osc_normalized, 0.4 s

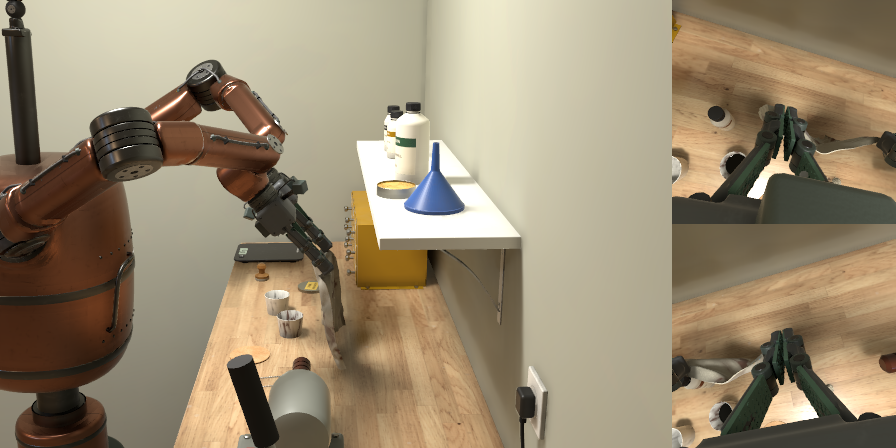R 646 -129 259, 64 1 -77, 1 -100 0, 1. L 645 23 260, 64 0 -77, 0 -100 0, 2. Camera 649 -1678 811, 1 96 -28, 100 -2 -1

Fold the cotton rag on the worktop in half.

[-0.001, -0.003, 0.007, 0.000, 0.000, 0.000, 1.00, 0.000, 0.000, 0.000, 0.000, 0.000, 0.000, 0.92]
